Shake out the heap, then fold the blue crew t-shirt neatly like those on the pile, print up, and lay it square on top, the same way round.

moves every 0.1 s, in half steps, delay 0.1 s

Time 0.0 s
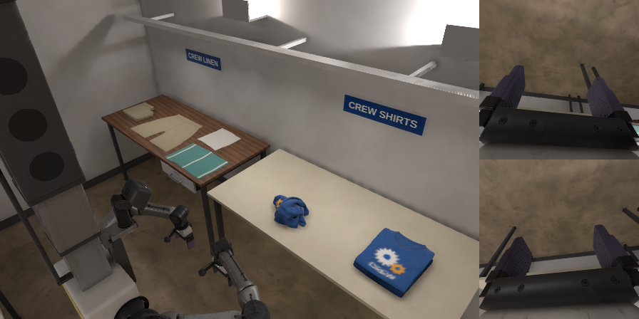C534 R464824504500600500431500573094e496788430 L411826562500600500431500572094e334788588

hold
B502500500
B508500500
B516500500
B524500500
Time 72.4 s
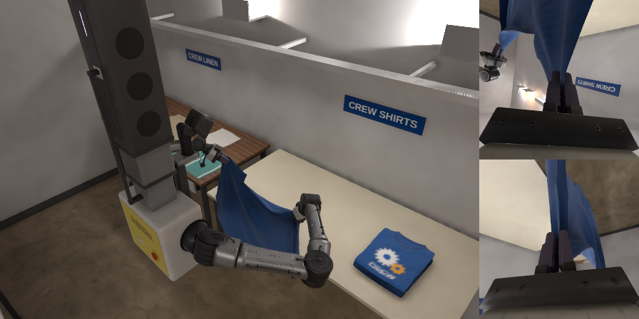C534 R552788550483591539408500460005e552749451 L469762640580557484520500598004e351739637

R500544500e500546500 L500544500e500546500
R500548500e500548500 L500548500e500546500
R500546500e500548500 L500548500e500546500
R500546500e500548500 L500548500e500546500
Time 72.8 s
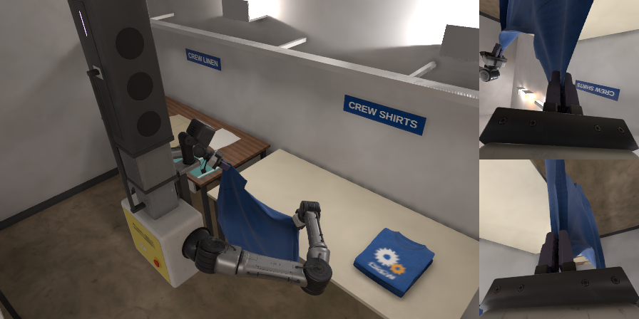C534 R552798550483591539408500460005e552759451 L469772640580557484520500598004e351749637

R500544500e500546500 L500544500e500546500
R500546500e500546500 L500546500e500546500
R500544500e500544500 L500542500e500546500
R500544500e500544500 L500544500e500544500
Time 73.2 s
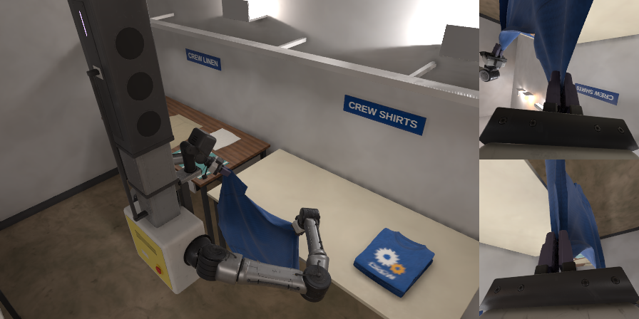C534 R552807550483591539408500460005e552769451 L469782640580557484520500598004e351759637

R500544500e500544500 L500544500e500544500
R500546500e500544500 L500544500e500544500
R500544500e500544500 L500544500e500544500
R502542499e500542500 L500542500e500542500
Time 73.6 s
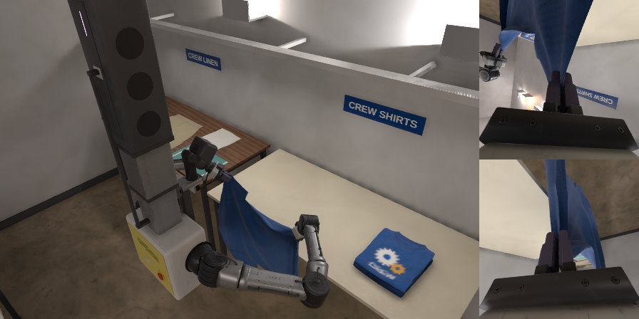C534 R552817550483591539408500460005e552779451 L469791640580557484520500598004e351768637

R502540499e500542500 L500542500e500542500
R500538500e500542500 L500538500e500542500
R500540500e500542500 L500540500e500542500
R500542500e500542500 L500542500e500542500
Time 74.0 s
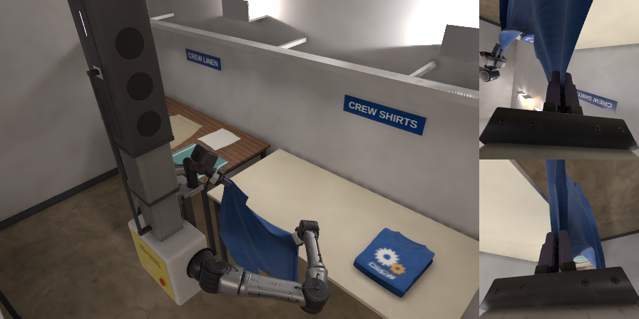C534 R552825550483591539408500460005e552787451 L469800640580557484520500598004e351777637

R500544500e500542500 L500542500e500542500
R500542500e500542500 L500540500e500542500
R500536500e500540500 L500536500e500540500
R500528500e500536500 L500530500e500536500
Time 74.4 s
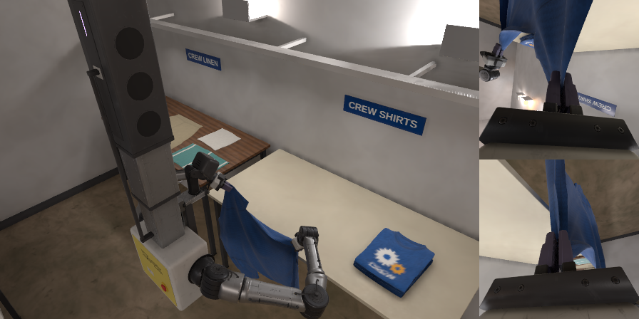C534 R552834550483591539408500460005e552796451 L469808640580557484520500598004e351786637

R500518500e502526499 L501520502e500526500
R501510502 L501510502e498512501
Le500504500
hold
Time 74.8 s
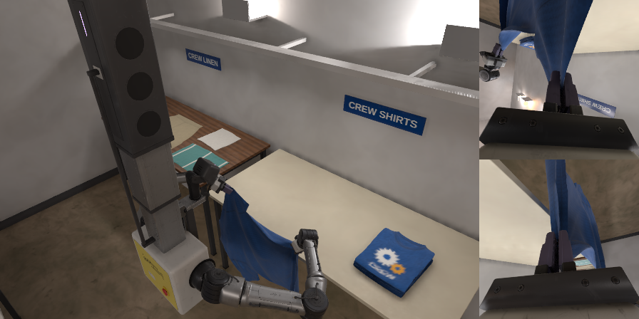C534 R552838550483591539408500460005e552802451 L469812640580557484520500598004e351792637

hold
hold
hold
hold
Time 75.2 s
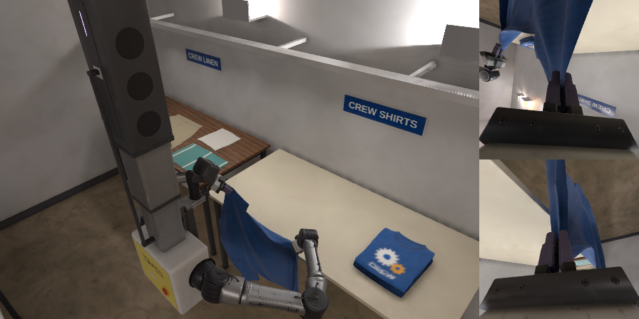C534 R552838550483591539408500460005e552802451 L469812640580557484520500598004e351792637

hold
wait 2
R499500496501500497500 L500498506506502498500
R496500493502498493500 L500498513512502498500
R494500489503496490500 L503498520518504498500
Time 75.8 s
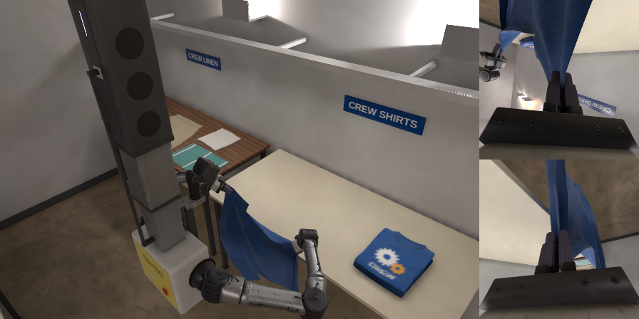C534 R552838550484591539408501460005e552802451 L469812641580557484520499598004e351792637

R494500487502496489500 L504496524524504496500
R495500487502494489500 L503496527525506493500
R494500487504494488500 L503496527523506494500
R496500489503496490500 L501498523520504495500
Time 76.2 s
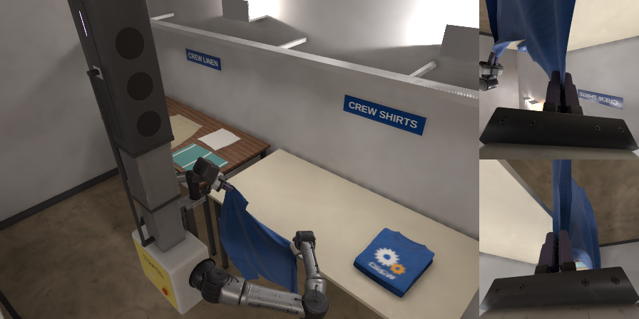C534 R551838548489591540410509457005e552801448 L470811645582557490523483596004e351792637

R497500492502498493500 L503498516514502497500
L501498508508500499500
hold
hold
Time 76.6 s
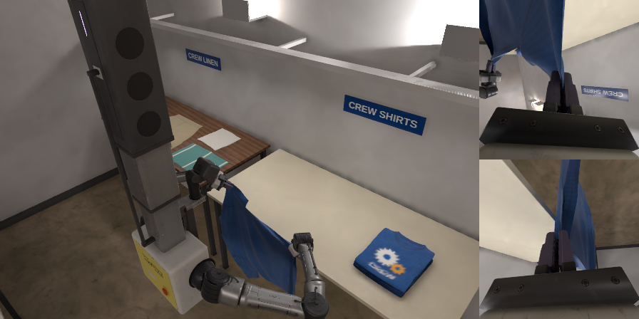C534 R550838546493591542411514456005e551801445 L470811649583556494525472593004e352792637

hold
hold
hold
hold
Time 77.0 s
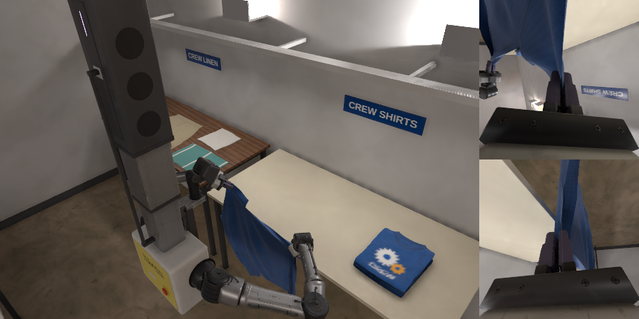C534 R550838546493591542411514456005e551801445 L470811649583556495525472593004e352792637

hold
hold
hold
hold
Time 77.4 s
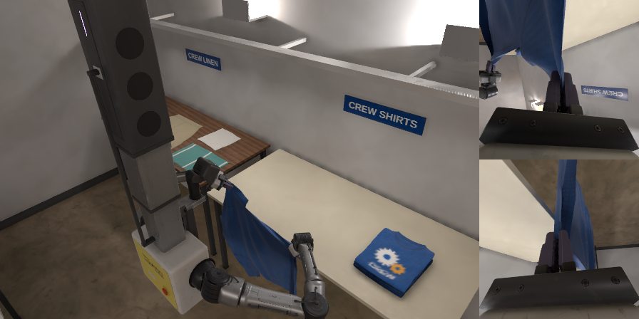C534 R550838546493591542411514456005e551801445 L470811649583556495525472593004e352792637

hold
hold
hold
hold
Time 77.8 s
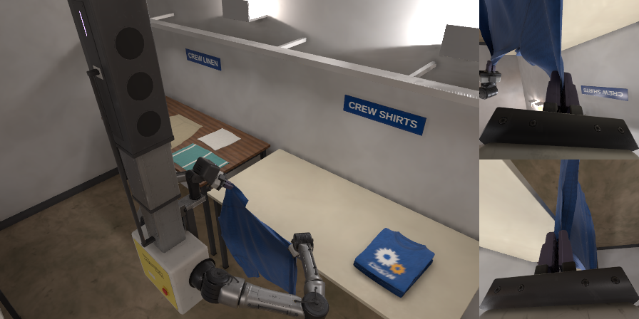C534 R550838546493591542411514456005e551801445 L470811649583556495525472593004e352792637

hold
hold
hold
hold
